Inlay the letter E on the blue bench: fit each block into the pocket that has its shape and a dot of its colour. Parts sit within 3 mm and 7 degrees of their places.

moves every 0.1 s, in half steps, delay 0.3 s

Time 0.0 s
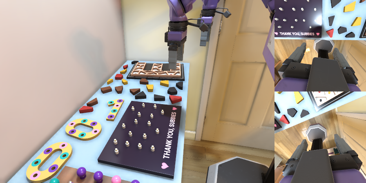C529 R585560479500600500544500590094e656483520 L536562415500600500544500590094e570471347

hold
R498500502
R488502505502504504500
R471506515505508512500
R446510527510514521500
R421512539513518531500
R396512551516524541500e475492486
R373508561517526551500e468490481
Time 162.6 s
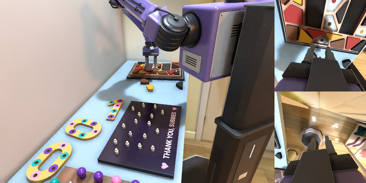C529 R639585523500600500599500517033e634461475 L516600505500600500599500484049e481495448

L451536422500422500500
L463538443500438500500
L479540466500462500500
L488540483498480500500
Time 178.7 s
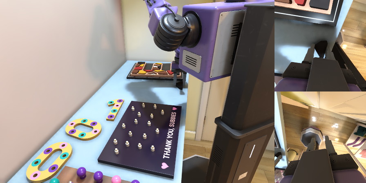C529 R639585523500600500599500517033e634461475 L554614470500600500597500476038e510488460

L447450557500568500500e396520461
L427458581500590500500e384538462
L410468596500606500500e384556464
L401476605500614502500e395564467
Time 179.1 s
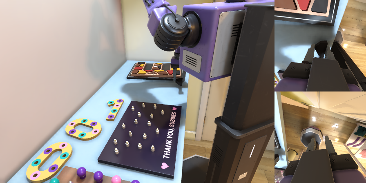C529 R639585523500600500599500517033e634461475 L553607471500600500595500469038e504485456

L397484608500616502500e411570472
L397488610502616502500e428572478
L401496605502616502500e442570485
L408504598502614500500e457570494
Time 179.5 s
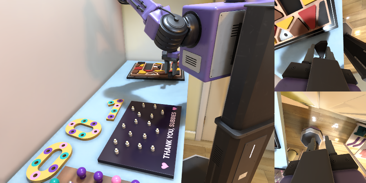C529 R639585523500600500599500517033e634461475 L541601484501600500569499428038e486492450

L423516581500600502500e472562502
L443524561500578502500
L465526537502550502500
L484524520
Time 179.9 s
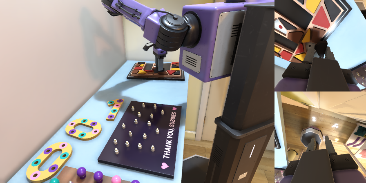C529 R639585523500600500599500517033e634461474 L526600500501600500516500401038e476503448

L495516508502512500500
hold
hold
hold
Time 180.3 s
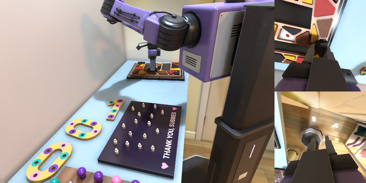C529 R639585523500600500599500517033e634461474 L519604508500600500482500402038e474510449

hold
L500502500
L502506500
L502512500
L502514500
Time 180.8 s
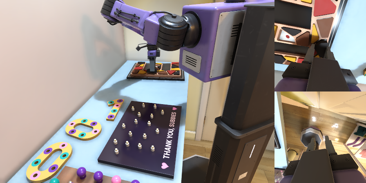C529 R639585523500600500599500517033e634461475 L519605509500600500480500402038e474511449

L500516500
L500516498
L500512498
hold
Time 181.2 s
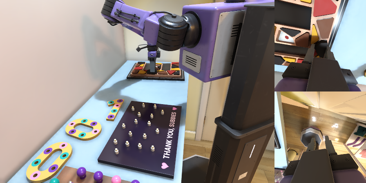C529 R639585523500600500599500517033e634461475 L519607509500600500480500402038e475511450

hold
hold
L500500500500502500510
L500500500500502500505
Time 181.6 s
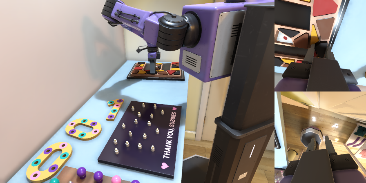C529 R639585523500600500599500517033e634461475 L519608508500600500480500402038e475512450

hold
L500492500500500500500
L498482498
L489464489500494500500
L475448472500490500500e474472458
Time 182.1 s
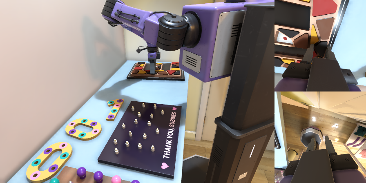C529 R639585523500600500599500517033e634461475 L519608508500600500479500402043e475512450

L449442442500482500500e453468424
L422448411500476500531e436474389
L400464386500470500500e425486358
L386480372500468500500e425504336
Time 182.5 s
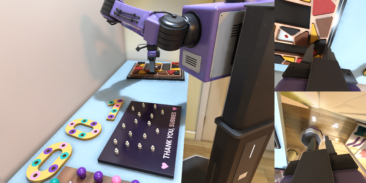C529 R639585523500600500599500517033e634461475 L518604507500600500481500402043e473510448

L383492362498468500500e432526319
L385498358498468500500
L387502355498468500500
L391502355498466500500
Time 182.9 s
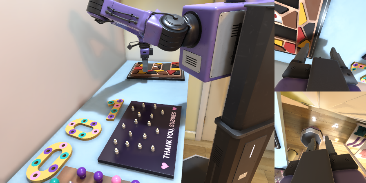C529 R639585523500600500599500517033e634461475 L505598493500600501495501400074e463507429

L397504357498468498500e518678274
L401504358498468498500e557700288
L401506356498468500500e594688311
L397506353496468502500
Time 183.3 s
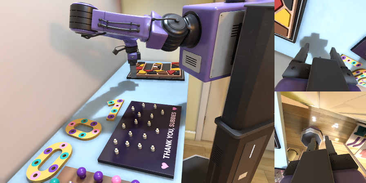C529 R639585523500600500599500517033e634461475 L484597469500600501514501401074e456523389

L394506345496466502500
L393504341496466502500
L395504339496466502500e624560403
L397502338496466502500e614544424
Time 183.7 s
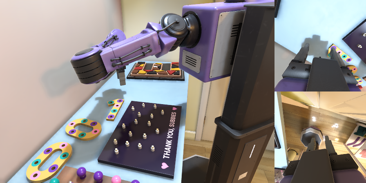C529 R639585523500600500599500517033e634461475 L472597451501600502528501404074e466545367

L403504338496466502500e600518433
L405502336496466500500e585496442
L409502333496468500500e572476447
L409500333498468500500
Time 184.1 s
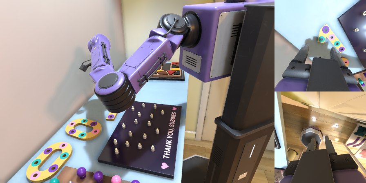C529 R639585523500600500599500517033e634461475 L456598429501600502544501410074e484557350

L411500333498466502500
L413500331498466502500
L417500331498466502500e527508492
L421500330498468500500e512510499
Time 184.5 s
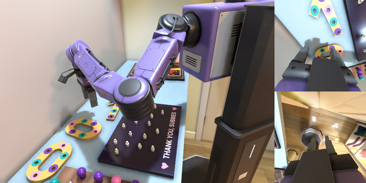C529 R639585523500600500599500517033e634461475 L442598405501600501559500419074e496556342

L422502328498466500500e502512504
L426502328498466500500e491506507
L428502328498466500500e481502510
L432500325498468500500e469496513
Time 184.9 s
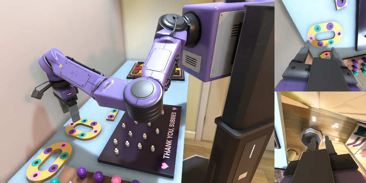C529 R639585523500600500599500517033e634461475 L429598380500600501572500430074e502556340

L434502325498468502500e457492516
L438504325498468502500e445484519
L443514332498466502500e436480526
L448524344498466500500e427472535
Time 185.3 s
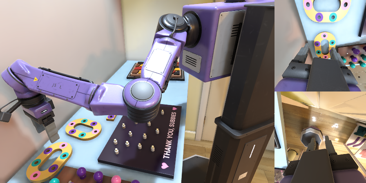C529 R639585523500600500599500517033e634461475 L418598355501600501583500444074e499557341

L461540373498470500500
L472550406496476500500
L485554441496484502500
L491548469
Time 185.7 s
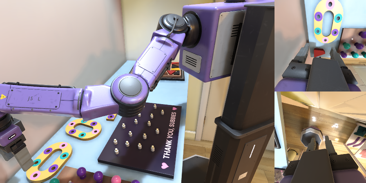C529 R639585523500600500599500517033e634461475 L409600329501600502591500459074e490554345

L497538484
L497528494
hold
hold
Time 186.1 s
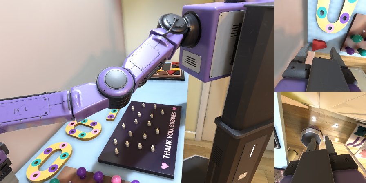C529 R639585523500600500599500517033e634461475 L405608317500600501595500469074e482552349

L500504500
hold
hold
hold
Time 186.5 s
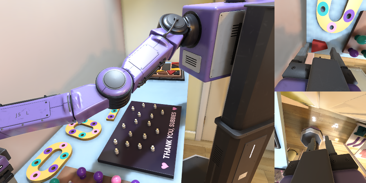C529 R639585523500600500599500517033e634461475 L405611317500600500595500469074e482552350

L500512502
L500522504
L500522504
L500516502500500500460
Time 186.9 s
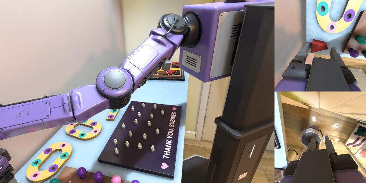C529 R639585523500600500599500517033e634461475 L405611317500600500595500469074e482552350

L500506500500500500460
L500502500500500500460
L500500500500500500490
L500496500500500500490
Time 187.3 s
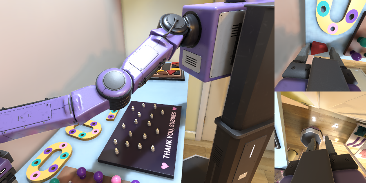C529 R639585523500600500599500517033e634461475 L405614317500600500595500469057e482553350

L500478500500500500490
L502454502e507494489
L508434517500506500500e520500482
L515424539500512500500
L531428578500522500500
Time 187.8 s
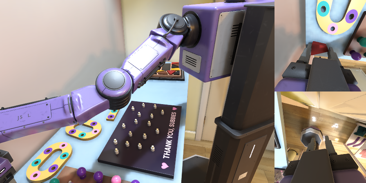C529 R639585523500600500599500517033e634461475 L405613317500600500595500469056e482553350

L548440612500530498500
L561460643500536498500e579532467
L570476658502538498500e574528473
L570490658502538498500e563522480
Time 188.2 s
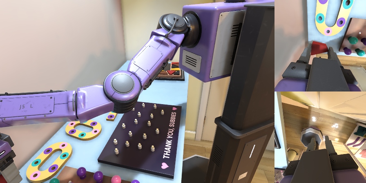C529 R639585523500600500599500517033e634461475 L407602324499600500593501463056e487553347

L566494651502536498500e551480469
L565498649502534498500e538434458
L570498654502534498500e526414458
L577500662504536498500
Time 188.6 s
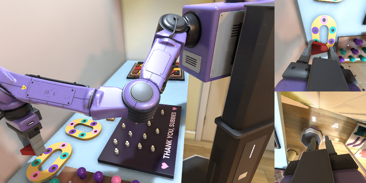C529 R639585523500600500599500517033e633461475 L417598346499600499584500446056e499558342

L581500667504538496500
L583500669504540496500
L583498669502540498500e472484506
L583498667502540498500e457486514
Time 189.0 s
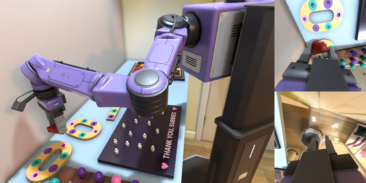C529 R639585523500600500599500517033e634461475 L427598369499600499573500432056e504549336

L585498667502540500500e446490521
L585498667502540498500e428486528
L587498667502538498500e413484542
L587496665502538498500e399480557
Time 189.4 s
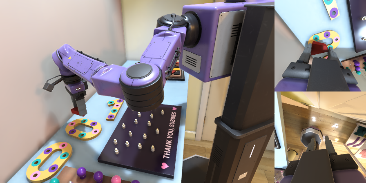C529 R639585523500600500599500517033e634461475 L440597397499600499555500417056e499544337

L589496665502538498500e388478574
L589496663502540500500e383476589
L591496663502540500500
L593496662502540500500
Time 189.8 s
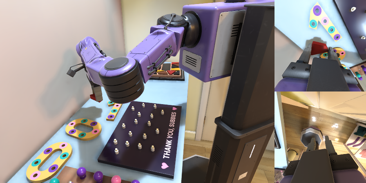C529 R639585523500600500599500517033e634461475 L451597419500600499540500408056e489542342

L593496662500540500500
L595496662500538498500
L595496660502538498500
L597496660502538498500
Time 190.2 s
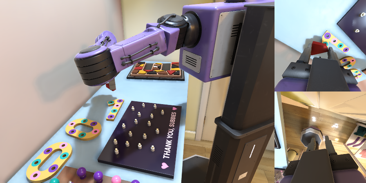C529 R639585523500600500599500517033e634461475 L465596443500600500520500402056e471538356

L597496660502540500500
L599496660502540500500
L601496660502540500500e506458702
L601496660502538500500
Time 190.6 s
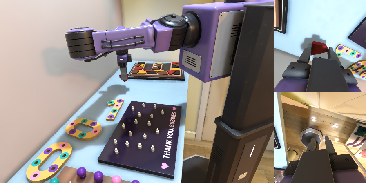C529 R639585523500600500599500517033e633461475 L479596466500600499500499400056e457529383

L602496658502538500500
L604496657502538500500
L606496657504540498500
L606496657504540498500e588508657
